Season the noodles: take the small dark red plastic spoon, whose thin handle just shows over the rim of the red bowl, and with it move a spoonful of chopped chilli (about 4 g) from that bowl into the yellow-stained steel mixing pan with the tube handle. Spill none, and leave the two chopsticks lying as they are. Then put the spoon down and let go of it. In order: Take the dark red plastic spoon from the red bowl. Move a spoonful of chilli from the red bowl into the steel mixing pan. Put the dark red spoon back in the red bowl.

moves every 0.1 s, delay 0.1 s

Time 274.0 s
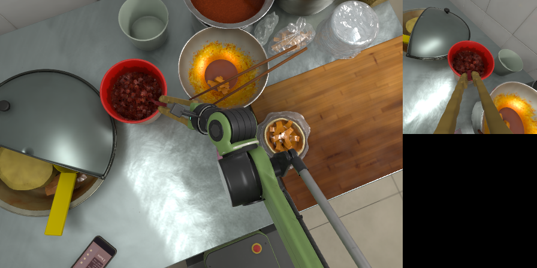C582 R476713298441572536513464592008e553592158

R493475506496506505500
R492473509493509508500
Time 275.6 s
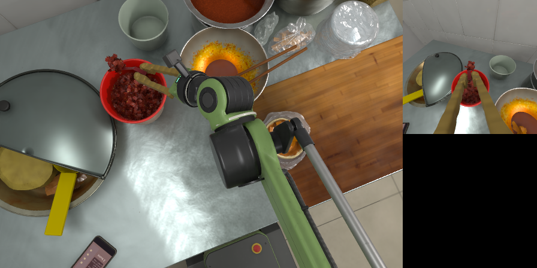C582 R466685309434564540552500586008e553591155

hold
hold
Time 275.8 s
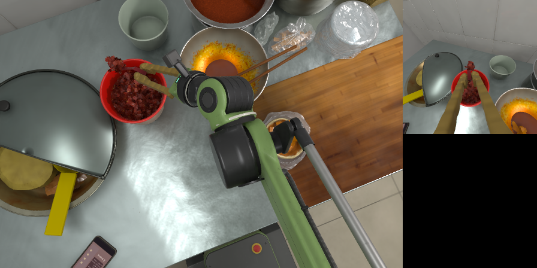C582 R466685309434564540552500586008e553591155

hold
hold
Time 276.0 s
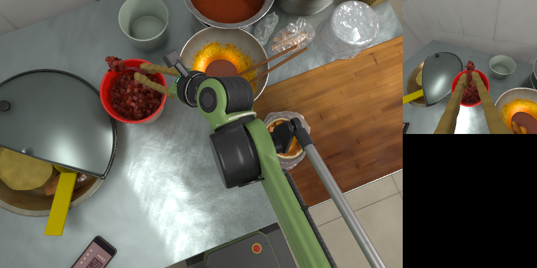C582 R466685309434564540552500586008e553591155

hold
hold
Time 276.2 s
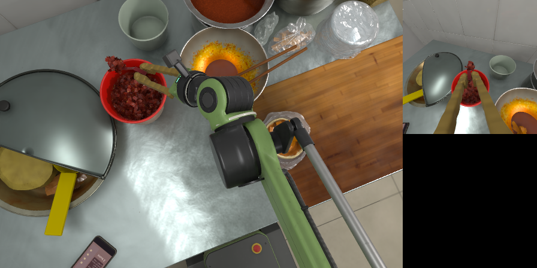C582 R466685309434564540552500586008e553591155

hold
R504498499
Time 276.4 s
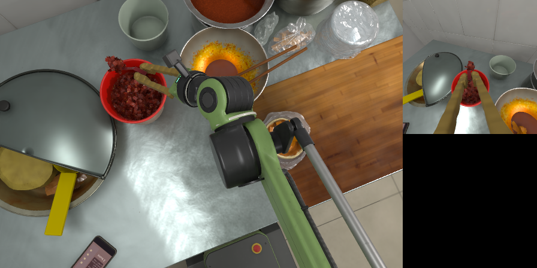C582 R466685309434564540552500586008e553591155

R509498500
R519498501
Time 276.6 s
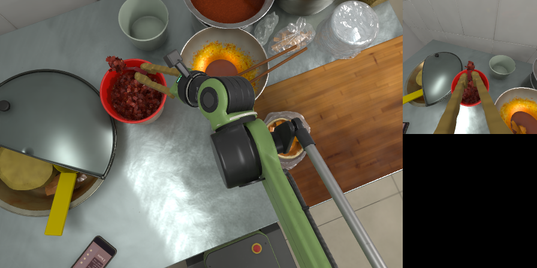C582 R467685309434564540552500586008e553591155

R529499502499500499500
R537498502
